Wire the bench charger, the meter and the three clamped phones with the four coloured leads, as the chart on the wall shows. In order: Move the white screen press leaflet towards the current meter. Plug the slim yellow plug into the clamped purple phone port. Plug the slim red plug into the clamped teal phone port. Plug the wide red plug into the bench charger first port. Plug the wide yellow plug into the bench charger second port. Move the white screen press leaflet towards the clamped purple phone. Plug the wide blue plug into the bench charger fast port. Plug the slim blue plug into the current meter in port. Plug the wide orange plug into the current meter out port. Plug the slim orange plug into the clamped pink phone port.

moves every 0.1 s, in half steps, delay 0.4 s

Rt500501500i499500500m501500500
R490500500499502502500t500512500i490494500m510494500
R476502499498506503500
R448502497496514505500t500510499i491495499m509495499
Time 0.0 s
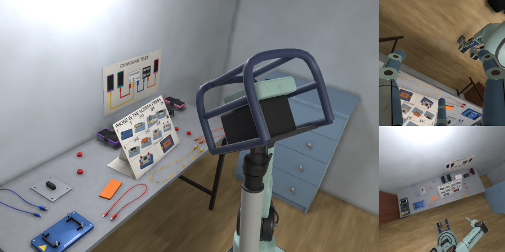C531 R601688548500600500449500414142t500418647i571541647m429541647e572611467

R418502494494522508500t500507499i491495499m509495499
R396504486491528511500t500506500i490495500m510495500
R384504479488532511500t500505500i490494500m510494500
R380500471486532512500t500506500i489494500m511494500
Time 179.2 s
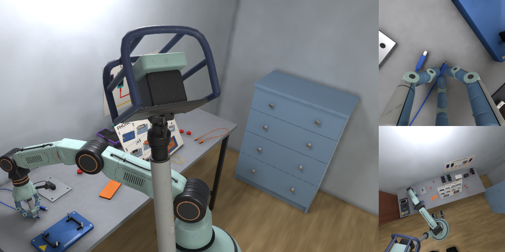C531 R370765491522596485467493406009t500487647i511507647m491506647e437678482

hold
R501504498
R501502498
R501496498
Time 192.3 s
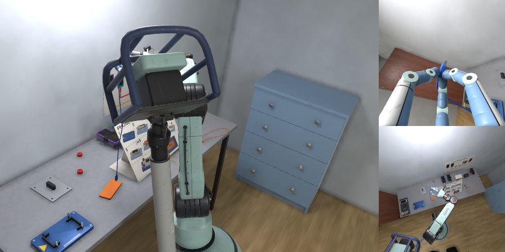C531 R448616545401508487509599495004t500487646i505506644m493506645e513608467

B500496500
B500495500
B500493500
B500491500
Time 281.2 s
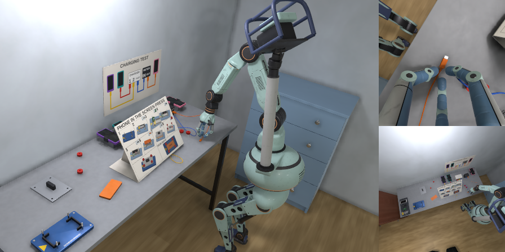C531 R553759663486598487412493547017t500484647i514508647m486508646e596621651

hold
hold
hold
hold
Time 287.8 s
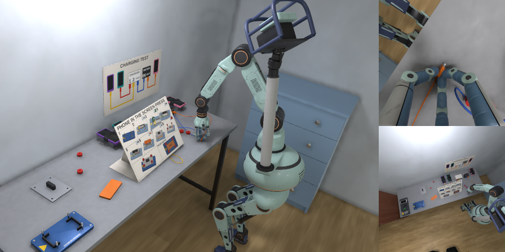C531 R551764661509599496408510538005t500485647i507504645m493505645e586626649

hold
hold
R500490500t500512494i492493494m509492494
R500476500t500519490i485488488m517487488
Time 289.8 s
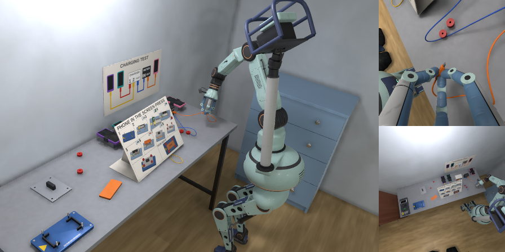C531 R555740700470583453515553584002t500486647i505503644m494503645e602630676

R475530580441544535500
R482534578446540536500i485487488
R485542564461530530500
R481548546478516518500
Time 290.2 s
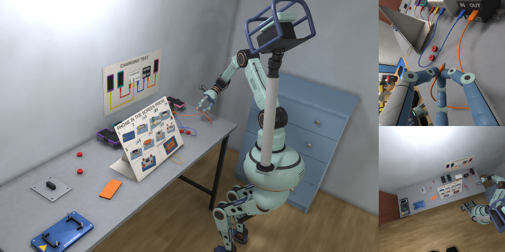C531 R547744717436550442530586542002t500486647i505503645m494503645e604652698

R478546528490508510500
R477538513
R485526503
Rt500522487i486487488m516486487
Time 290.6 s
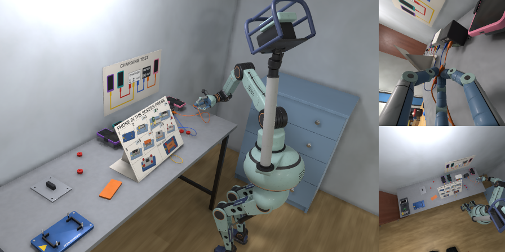C531 R544749732416516449515599506002t500486647i505503645m494503645e606672709

R498502499
hold
hold
R492504507502498501500t500527482i481484484m521484482
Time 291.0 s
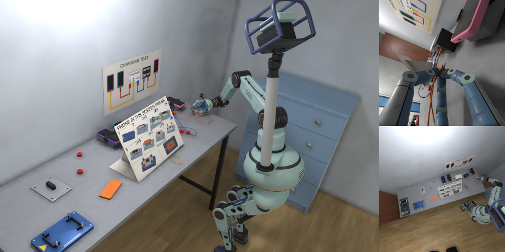C531 R540757737413510451511599500002t500486647i505503645m494503645e605684712

R481508518502492504500t500528481i480484482m522483480
R473510524503486505500
R471510520503486505500t500527482i480483482
R480506512502490504500
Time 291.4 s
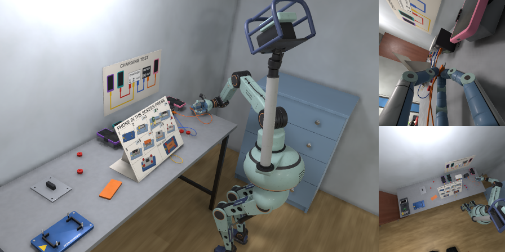C531 R539757737414510451511599501002t500486646i505503644m494503645e605685712

R492502504
R499500502
hold
hold
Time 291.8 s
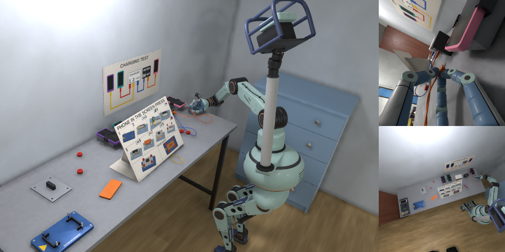C531 R534759741419508443507600504002t500486646i505503644m494503645e603698713

R495500503
R490500510502500501500
R484500513
R483498515
R486500512
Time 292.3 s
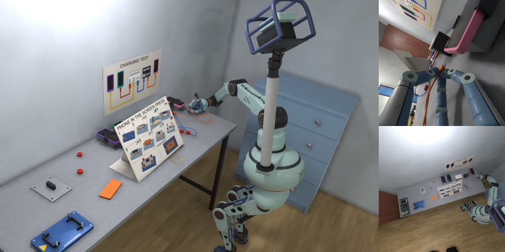C531 R533759741418508443507600504002t500486646i505503644m494503645e603699713

R491500505i481483483m521482481
R494502501
R496500499
R497500498
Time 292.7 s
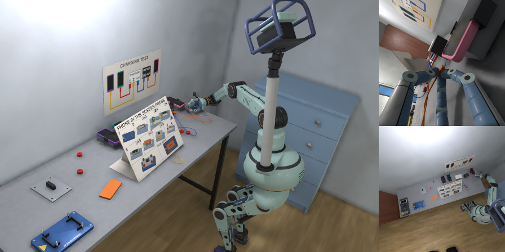C531 R530759744419508442507600505002t500486646i505503644m494503645e602704712

R497500498
R496502499
R496500502
R496500505
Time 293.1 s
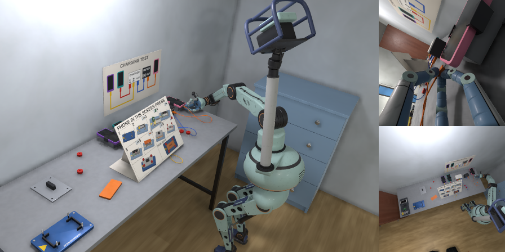C531 R529759745419508443506600505002t500486646i505503644m494503645e602705712

R495500506
R495500506t499528481i483483484
R495500506
hold
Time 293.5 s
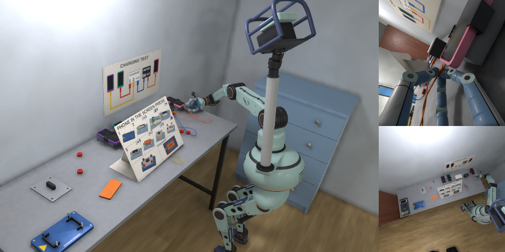C531 R528759744418508443506600505002t500486646i505503644m494503645e602705712

hold
R498500509500504500500
R501500511500508500500t499527482i485483486m521483482
R504500514500510500500
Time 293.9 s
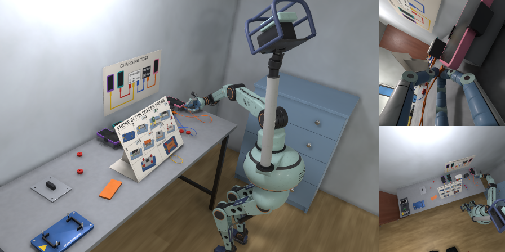C531 R528759745419508442506600505002t500486646i504503644m493503645e602707712

R505500517500512500500
hold
Rt499527482i486483486m520484482
R497502508
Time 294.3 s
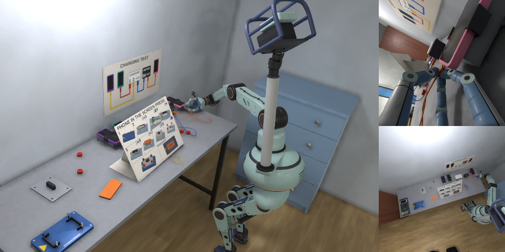C531 R528759745417508445506600505002t500486646i504503644m493503645e602704712

R495502506
R495500506t499526483i486483487m519484484
hold
hold
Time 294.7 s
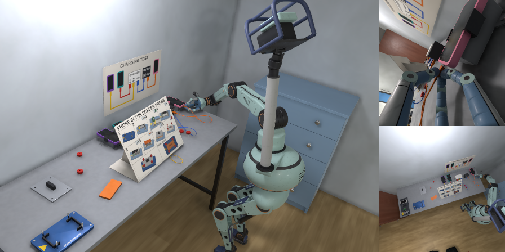C531 R529759746415508448506600504002t500486646i505503645m494503645e602702712

Rt499527482i486482486m520483483
Rt499528481i485482485m521483482
R494500508
R490500510
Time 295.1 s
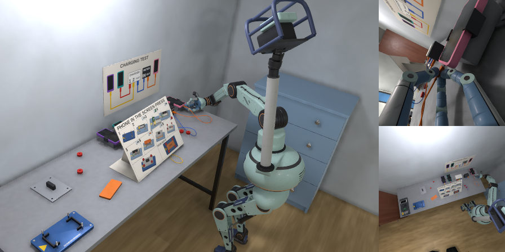C531 R529759746415508448506600504002t500486646i505503645m494503645e602702712

R488502511
R487502513t500525485i475485477m527486477
R486500514
R486500514
R487502510
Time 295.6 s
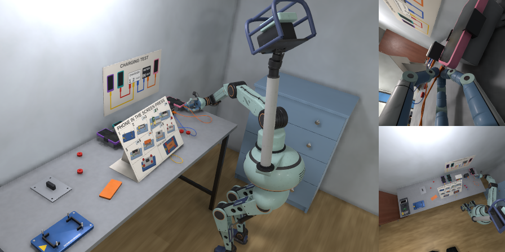C531 R528759746415508448506600504001t500486646i504503645m494503645e602703712

hold
hold
R496502502t500513493i487492490m515492490
R504500498t500499500i499500500m501500500
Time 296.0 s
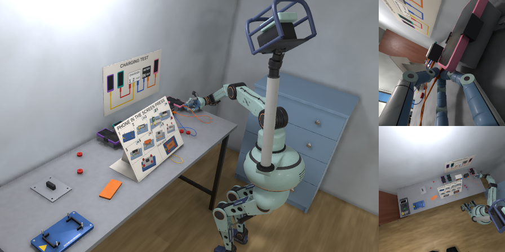C531 R528759747415508447506600504001t500487646i503504644m493503645e602705712

R504500498t500498500i501501500m498501500
R506500499t500498500i501501500
R509498502
R515498507i499499499
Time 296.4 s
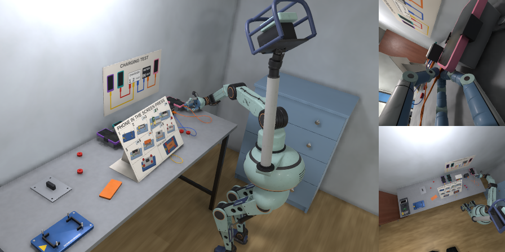C531 R528759747415508448506600504002t500486646i504504644m493504645e602703712

R523496510t500495500i509504500m493503500
R530494511t500497500i511505501m493504501
R528488510m493504501
R523482506m496503501
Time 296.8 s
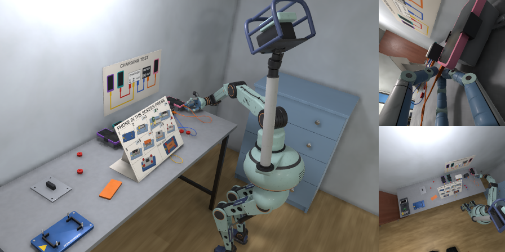C531 R529759747415508448506600504008t500484646i506506645m491505645e603702713

R529468505
R538450504
R534436499
R526434493
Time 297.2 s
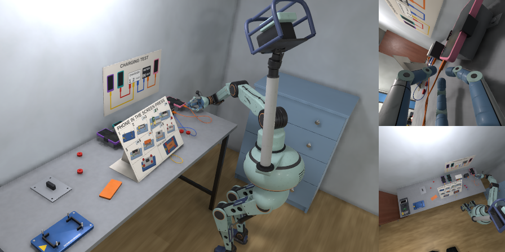C531 R535757750415508449506600504022t500480646i515510646m484509646e606700714

R516448492
R509468495
R504486498
hold
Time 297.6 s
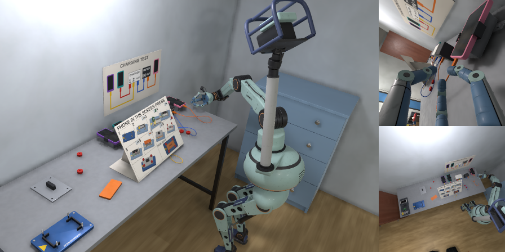C531 R542745750414508449506600504023t500480646i517510646m483510646e609685714

R500500500
hold
R501498498t500493500i506503500m495503500
R505490497502500494500t500489500i510505500m491505500
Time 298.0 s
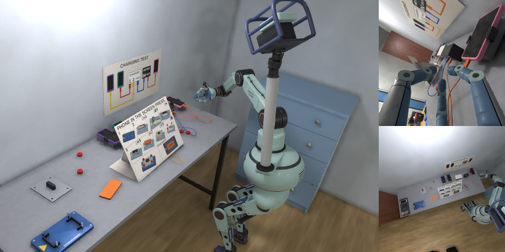C531 R544739749415508449507600504023t500480646i517510646m483510646e610681713

R513478493506500487500
R528458481511500476500
R542442469516500467500
R549436464521500463500m499501500
R549440464524498463500
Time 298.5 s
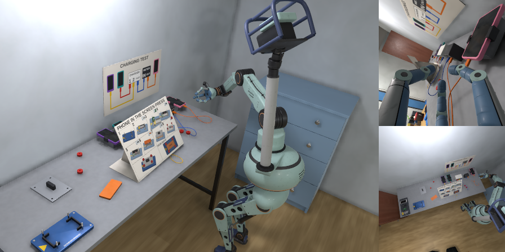C531 R545738748415511449510599505038t500472646i523514646m477513646e610676712

R537456473520496472500
R521474483512496484500
R511488493506498492500
hold
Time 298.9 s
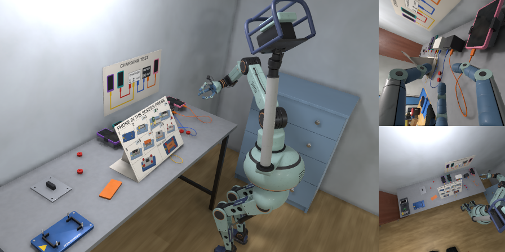C531 R554726742420537453533593518045t500469646i526515646m474515646e614649700

hold
hold
hold
hold
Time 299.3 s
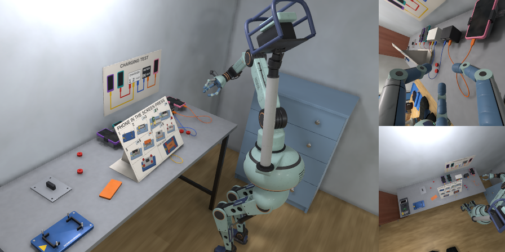C531 R559722739425549455542587526045t500469646i526515646m474515646e615642695

hold
hold
hold
hold
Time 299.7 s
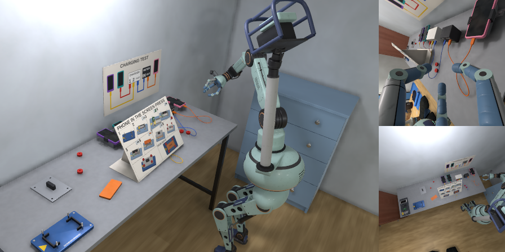C531 R559722739425549455542587526045t500469646i526515646m474515646e615642695

hold
hold
hold
hold
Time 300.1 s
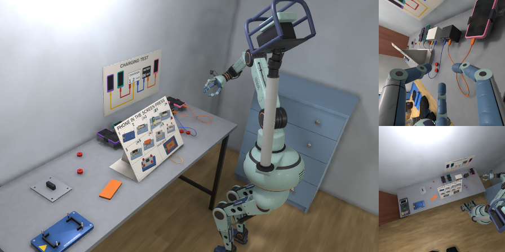C531 R559722739425549455542587526045t500469646i526515646m474515646e615642695

done
